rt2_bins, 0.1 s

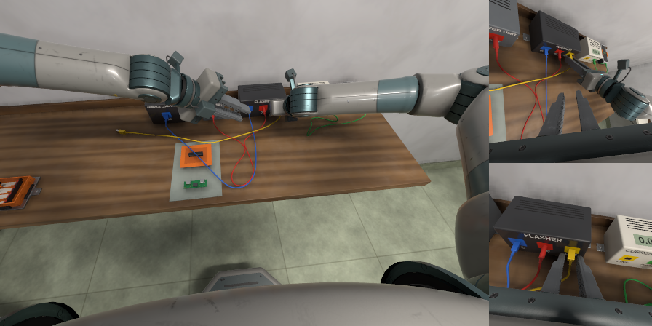R 716 -201 47, 70 1 -72, 1 -100 0, 25. L 573 -44 177, 32 -69 -65, 1 -68 73, 24. Base. Camera 128 -8 566, 57 -6 -82, -10 -100 0

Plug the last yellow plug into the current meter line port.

0 126 128 130 128 128 128 205 129 134 128 130 128 132 164 128 128 128
